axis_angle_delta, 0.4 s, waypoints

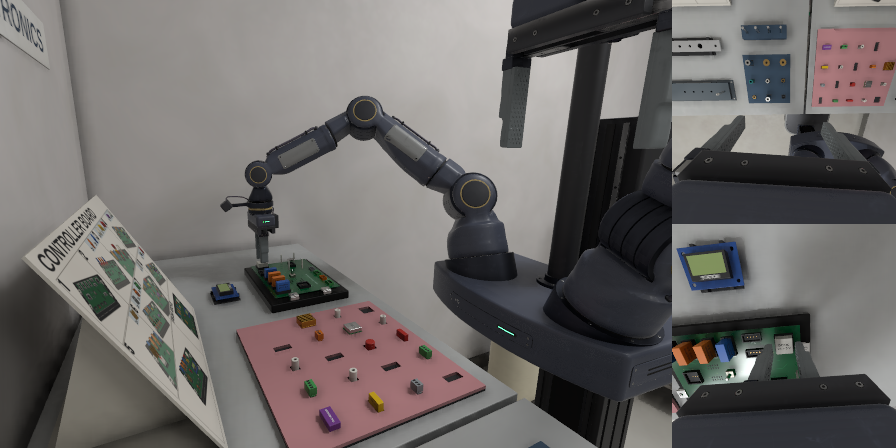R 545 -431 53, 0 0 -100, 10 -100 0, 31. L 392 289 358, 0 0 -100, 0 -100 0, 110. Base. Camera 686 510 347, -35 -91 -21, -94 35 1

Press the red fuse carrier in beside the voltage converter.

right position: -2.8 6.3 2.7; gripper: 4.1
left position: 0.0 0.0 0.0; rotation: -0.63 -0.77 0.01 0.1
base: 0.0 0.0 0.0
